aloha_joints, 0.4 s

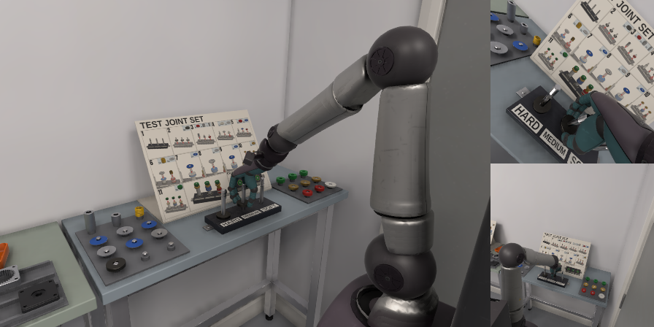R joints 3 9 -17 114 34 25 -45, 506 -92 33, 0 0 -100, 100 0 0, 33, tips 15 23 124, 24 70 125, 6 71 125, -10 42 56, -22 42 51. Torso joints 487. Base. Camera -28 547 428, 61 -73 -32, -76 -64 3
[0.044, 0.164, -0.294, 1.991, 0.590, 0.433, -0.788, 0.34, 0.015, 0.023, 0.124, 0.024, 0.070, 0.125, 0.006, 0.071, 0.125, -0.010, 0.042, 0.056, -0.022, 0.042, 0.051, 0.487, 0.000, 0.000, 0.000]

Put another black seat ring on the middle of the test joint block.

[0.067, 0.185, -0.272, 2.010, 0.648, 0.400, -0.850, 0.19, 0.016, 0.034, 0.122, 0.024, 0.065, 0.124, 0.006, 0.065, 0.124, -0.011, 0.042, 0.057, -0.022, 0.042, 0.050, 0.487, 0.000, 0.000, 0.000]
